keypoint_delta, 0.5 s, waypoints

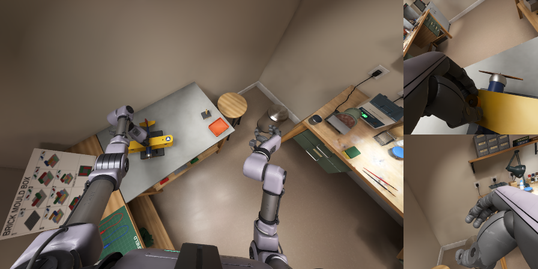R 288 572 246, 0 56 83, 97 -20 14, 46, tips 15 16 124, 23 77 126, 5 78 125, -14 78 122, -34 78 109. L -372 825 266, 0 100 0, -80 0 60, 20, tips 15 -29 125, 22 -63 126, 5 -64 126, -11 -40 66, -27 -37 59. Base. Camera 984, 0 93 36, 100 0 0

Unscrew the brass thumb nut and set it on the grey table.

R500500500496501499504499500t500500500i500501500m500501500r500500500l500500500 L501500500511499484486500517t506454474i498522490m500523486r500500495l500500496 B500500500
